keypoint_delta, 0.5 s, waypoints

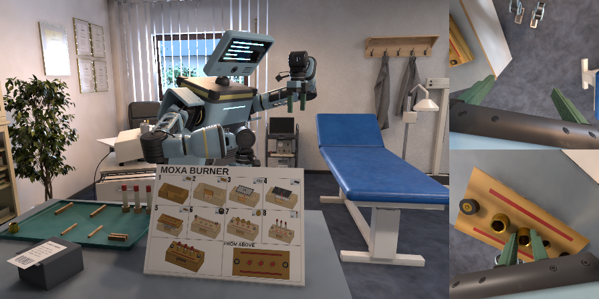R 66 412 1122, 0 100 -1, -80 0 -61, 25. L 312 138 1444, 0 100 0, 62 0 79, 110. Base. Camera 512, 0 21 98, 100 1 0

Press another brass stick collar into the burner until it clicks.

R501510500492500495504500505 L500499499501501501501501501 B500500500
